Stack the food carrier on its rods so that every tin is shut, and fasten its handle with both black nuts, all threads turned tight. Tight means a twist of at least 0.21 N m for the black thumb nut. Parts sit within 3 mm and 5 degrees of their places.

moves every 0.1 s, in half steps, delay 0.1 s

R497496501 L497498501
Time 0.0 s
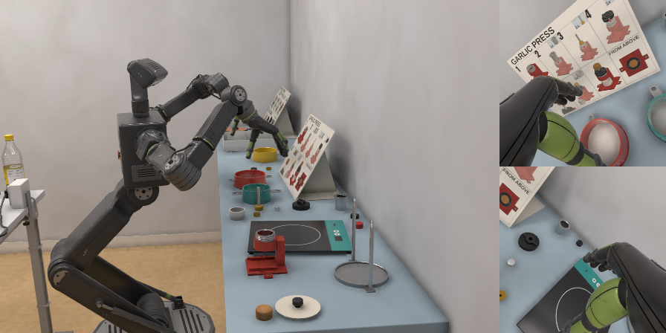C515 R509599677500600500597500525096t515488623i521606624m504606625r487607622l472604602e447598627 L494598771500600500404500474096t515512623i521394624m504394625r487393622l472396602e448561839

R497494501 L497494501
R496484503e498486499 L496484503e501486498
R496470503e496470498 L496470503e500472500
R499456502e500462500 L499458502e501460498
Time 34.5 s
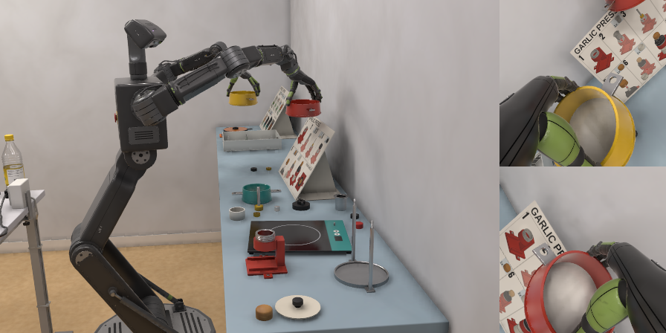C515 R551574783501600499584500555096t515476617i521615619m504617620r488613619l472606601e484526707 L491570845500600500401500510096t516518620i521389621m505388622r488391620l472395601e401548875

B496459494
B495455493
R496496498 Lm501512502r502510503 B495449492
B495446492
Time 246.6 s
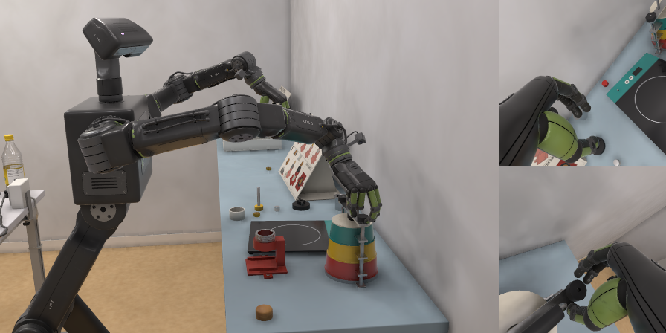C515 R565612562502600499557498418036t514521624i525573625m506572626r490541560l478540555e490544537 L517574684500600500404500528034t515478625i524429625m506429625r490459566l479461559e433550731

Rm500499500r500501503l500499504
R501498498r500500502
Rr500500502
hold
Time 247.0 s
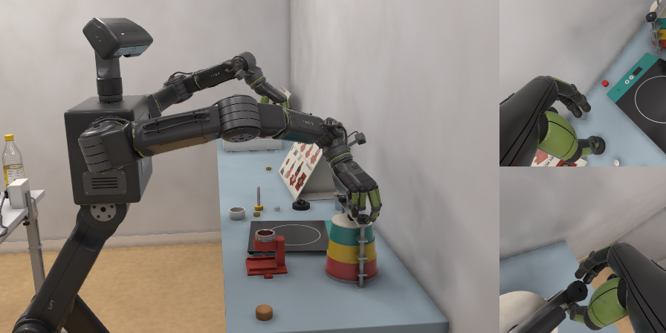C515 R565612563502600499558498418034t515522624i524571626m506571626r490542564l478539559e490544537 L517574685500600500404500528034t515478625i524429625m506429625r490459566l479461559e433550731

Rr500499501
Rr500499501
R499498497500494500500
R499498497501464503500r500499501
R498496499500428504500
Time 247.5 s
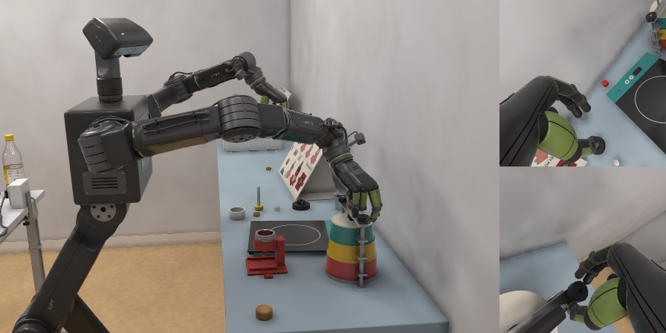C515 R566612563501600499567499425034t515522624i524571626m506571626r490540565l478539559e490544534 L517574685500600499404500528034t515478625i524429625m506429625r490459566l479461559e433550731

R497496496501402503500e478490415
R497496496500392500500
R497496496501400498500
R498496499501414498500e484520447
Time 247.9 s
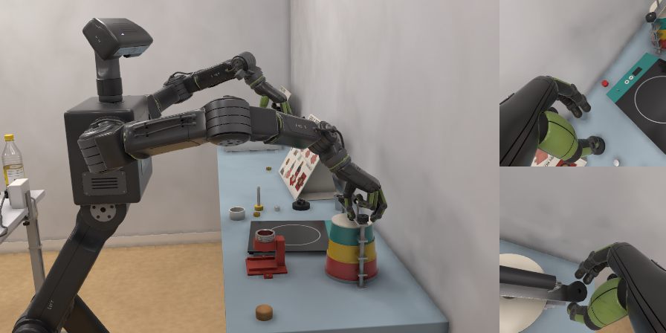C515 R565612562500600499598500482034t515522624i524571626m506571626r490540566l478539559e485543520 L517574684500600500404500528034t515478625i524429625m506429625r490459566l479461559e433550731

R500498500500420500500
R500498500500426500500
R499500497501430498500
R499498497501428498500
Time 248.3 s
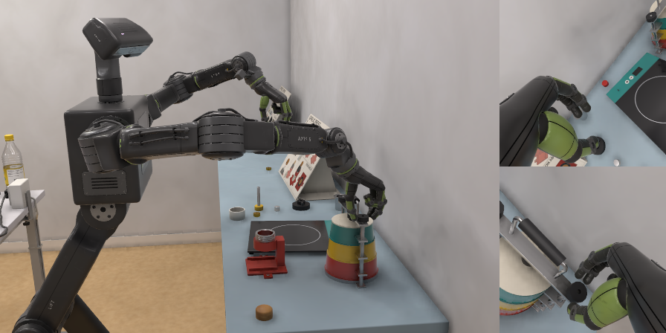C515 R566612563499600499592501539034t515522624i524571626m506571626r490540566l478539559e482548510 L517574684500600500404500528034t515478625i524429625m506429625r490459566l479461559e433550731

R499498497500426500500e511574510
R496500498500422500500e520578532 Le503498499
R495504497502438501500
R496500500503470499500
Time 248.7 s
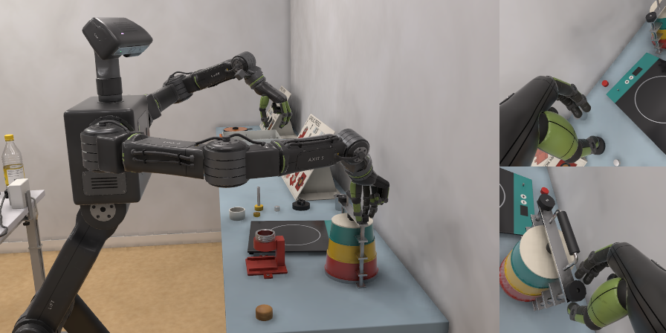C515 R566612563500600500557500582034t515522624i524571626m506571626r490540566l478539559e484562512 L517574684500600500404500528034t515478625i524429625m506429625r490459566l479461559e433550731

hold
hold
R496496498498500499500
hold
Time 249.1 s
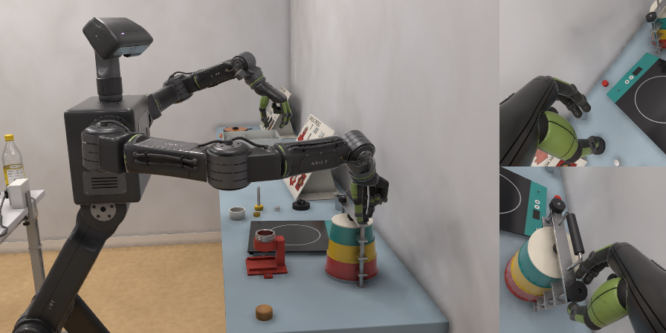C515 R565612563500600501551500586034t515522624i524571626m506571626r490540566l478539559e485564514 L517574684500600500404500528034t515478625i524429625m506429625r490459566l479461559e433550731

hold
R497498496t500505500i500494500m500494500
R496496496500506500500
R497496496500534500500i500494500m500494500
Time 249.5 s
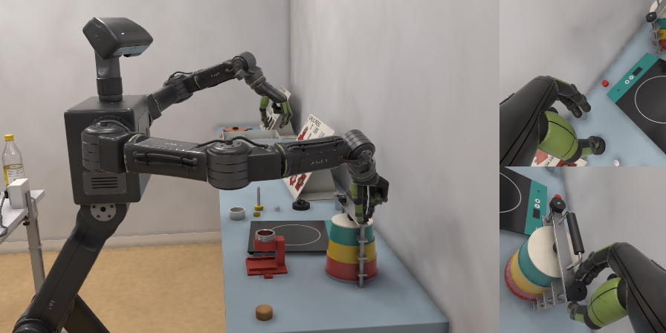C515 R565612563500600500553500585027t515525624i524567626m506567626r490540566l478539559e485564514 L518574684500600500404500528034t515478625i524429625m506429625r490459566l479461559e433550731

R497496496500564500500t500504500i500498499m500499499
R497496496500574500500t501504499i500496499m500498499
R497496496501576498500t502516495i499490497m500492496r500501498l501501498
R498498499503576499500t503526490i497484495m499486494r500500497e500482500
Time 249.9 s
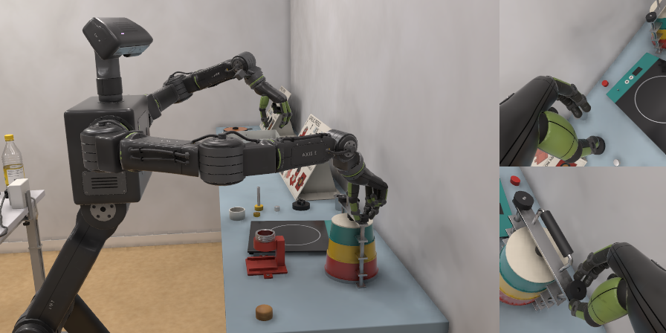C515 R565612562500600499584501554024t514527624i524567626m506566625r490540566l478539559e482560508 L517574684500600500404500528034t515478625i524429625m506429625r490459566l479461559e433550731

R498498499502582501500t503526491i497484495r500500497l501501497e507512513
R498496499502588501500i497484495r500500497e519526529
R498498499500596500500t504524492m500488496r500500497l500500498
R498498499500606500500t504523492i498486496m500490497r500500497l500500498
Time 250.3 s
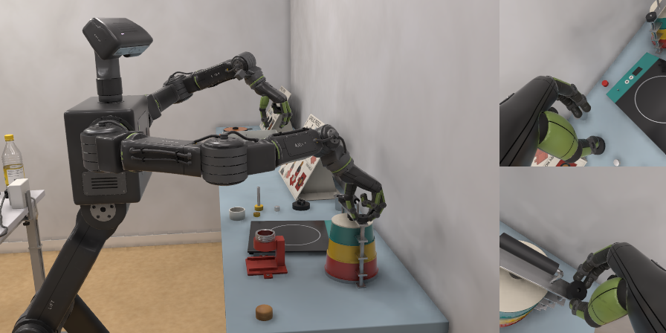C515 R565612563499600501600501494021t514528624i524565625m506563624r490540562l479540556e483561510 L517574684500600500404500528034t515478625i524429625m506429625r490459566l479461559e433550731

R498498499500610500500t502515496i499491498m500494498r500500499
R497500501500602500500t500504499i499498499m500499499r500500501l500500501
R497500501500572500500t500499500i499502500m500502500
R498500499499500502500t501497500i500504500m500503500e502496505
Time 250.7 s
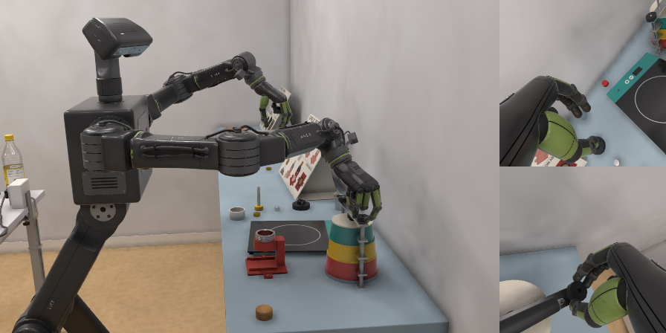C515 R565612563501600500568500427023t513527624i524565625m506565625r490540561l478540555e490561527 L517574685500600500404500528034t515478625i524429625m506429625r490459566l479461559e433550731

R497498496499436502500i500504500m500503500e485492445
R496496494500402500500
R496498494500390500500t500499500
R497498496501396498500r500500501e470504434 Le503500499
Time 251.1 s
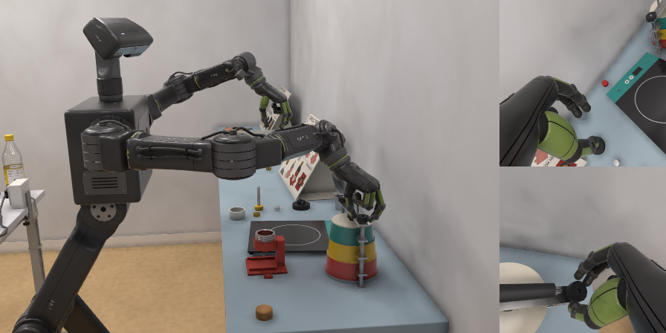C515 R565612562499600499597500477029t514524624i524570625m506568625r490540562l478540556e485561514 L517574684500600500404500528034t515478625i524429625m506429625r490459566l479461559e433550731

R500498500503406499500m500501500r500500502l500500502
R500496500500412500500t501500500l501499502
R499498497501416498500m500501500r500500502l501499503
R498498499503420499500i500498500m500499500r500500503
